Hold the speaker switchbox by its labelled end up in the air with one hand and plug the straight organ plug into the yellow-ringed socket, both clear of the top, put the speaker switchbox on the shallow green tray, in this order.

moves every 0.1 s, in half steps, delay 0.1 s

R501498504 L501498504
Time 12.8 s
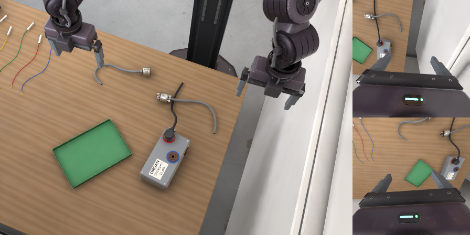C564 R445690387500600500596500471110e437614461 L562679353500600500596500471110e610600412

R501502504 L501502504
R500512502e506516492 L500512502e491516496
R500526502e506530492 L500526502e491532496
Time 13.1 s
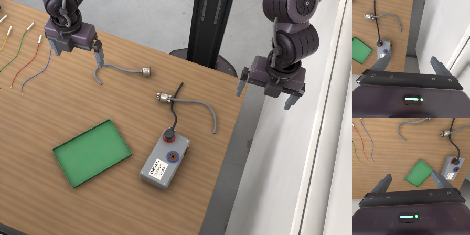C564 R445691387500600500596500471110e437615461 L562680353500600500596500471110e610601412

R502536502e506540492 L502538502e493542495
R502544502e505544493 L502546502e495546495
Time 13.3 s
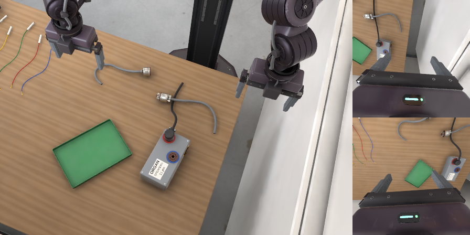C564 R445695387500600500596500471110e437619461 L562684353500600500596500471110e610606412

R503550503e503548493 L501550504e494548493
R501544504e503546493 L501544504e493546495
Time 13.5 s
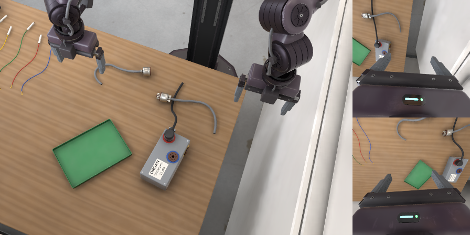C564 R445700387500600500596500471110e436624461 L562689353500600500596500471110e610611412

R501540504e505544493 L501540504e493544495
R501538504e505542493 L501536504e493542497
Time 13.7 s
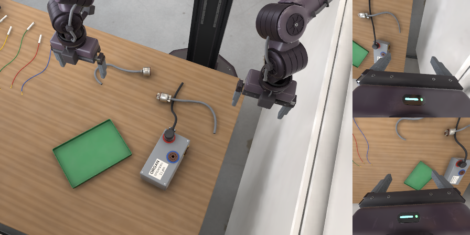C564 R445705387500600500596500471110e436629461 L562694353500600500596500471110e610615412

R502538502e506542492 L503538503e491542496
R502538502e506542492 L502538502e491544496
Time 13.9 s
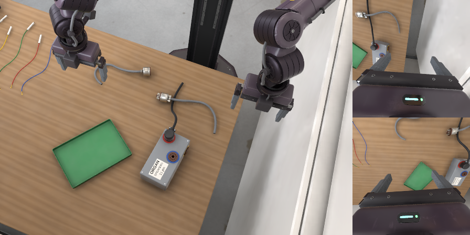C564 R445709387500600500596500471110e436633461 L562699353500600500596500471110e610619412

R500538502e505542493 L500538502e491544496
R500536502e505542493 L500536502e491542496
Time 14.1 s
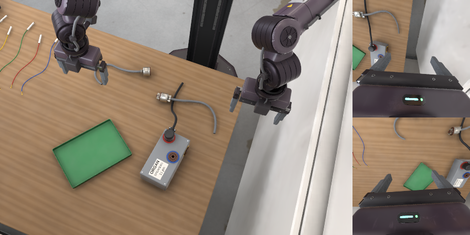C564 R445713387500600500596500471110e436635461 L562702353500600500596500471110e610622412

R501538504e505542493 L501538504e493542495
R501536504e505540493 L501538504e493542497
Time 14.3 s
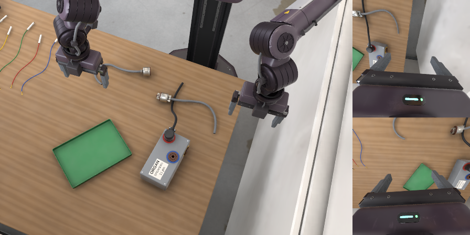C564 R445717387500600500596500471110e436640461 L562706353500600500596500471110e610626412

R501536504e505540493 L502538502e491542498
R502536502e506540492 L502536502e491542498
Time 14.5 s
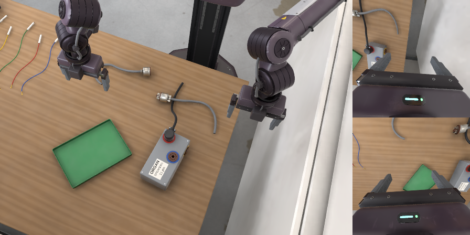C564 R445722387500600500596500471110e436646461 L562712353500600500596500471110e610633412

R502528502e506538492 L500528502e490538500
R500514502e507526494 L500514502e490526500
